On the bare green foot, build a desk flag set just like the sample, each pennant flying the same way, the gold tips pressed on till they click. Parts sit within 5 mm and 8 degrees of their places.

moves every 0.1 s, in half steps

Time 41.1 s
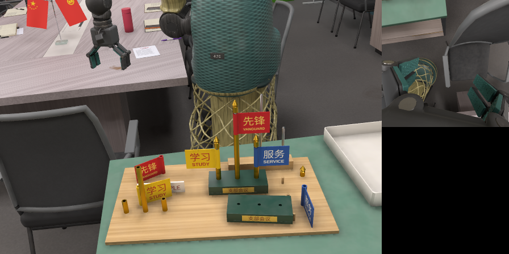C529 R417630601500600500406500533112e469494677

hold
B504500506
B512500519
R501502496 B523501536
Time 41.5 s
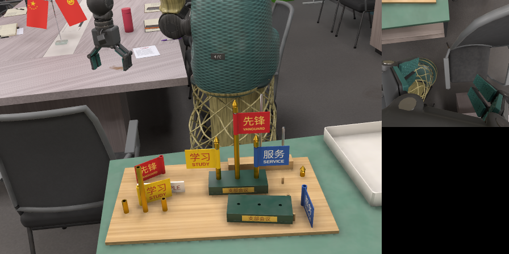C529 R420629594500600500404500530112e469494673

R502502491 B532501551
B537502558
B537502560
B533502552
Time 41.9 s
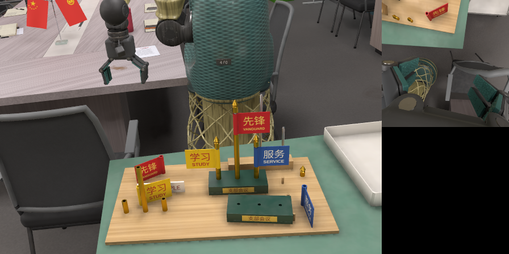C529 R439630559500600501401500513112e472495648

B526501539
B516500521
R498498506
hold
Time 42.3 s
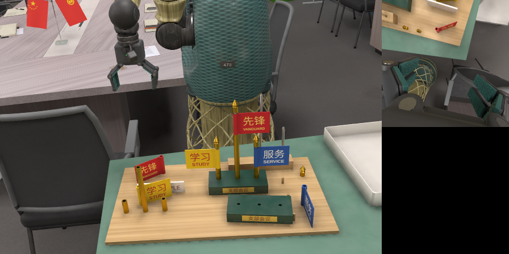C529 R445630549500600501400500507112e475495636

R499498504
hold
hold
hold
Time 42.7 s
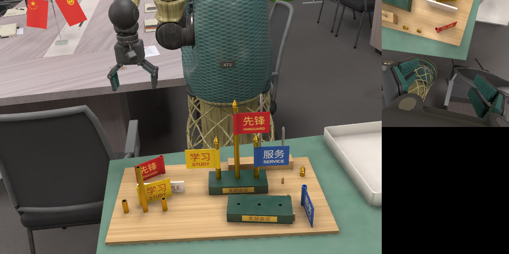C529 R445630549500600500400500507112e475494637

hold
hold
hold
R504486498500500500460
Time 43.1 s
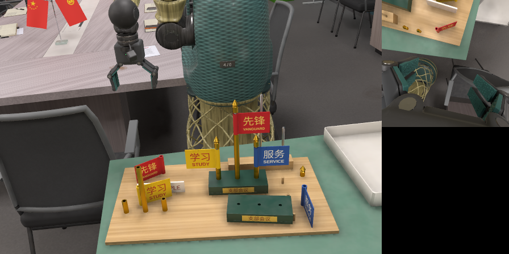C529 R445629550500600500400500507112e475494637

R511472496500500500460
R536468486500502500460e539500510
R563474473e565506496
R586490463500504500500
